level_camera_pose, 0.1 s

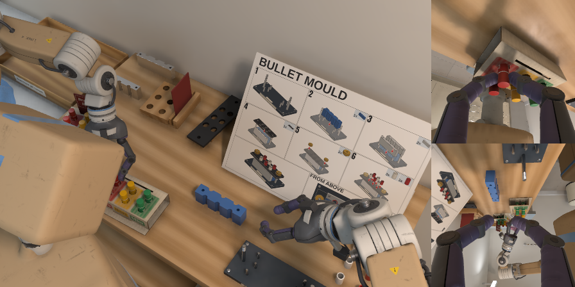R 85 834 496, -57 67 48, -64 0 -76, 24, tips 0 -21 146, 0 20 147. L -262 944 679, 5 91 -42, 99 0 12, 11, tips 0 14 145, 0 -13 146. Base. Camera 1009, -2 77 63, 100 3 0
R521708374443567548436500424024t500500500i500500500 L435736420505591458599500512011t500500500i500500500 B500500500

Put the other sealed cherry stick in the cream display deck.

R521709374443567547436500424024t500500501 L435736420505591458599500512009t500501500i500499500
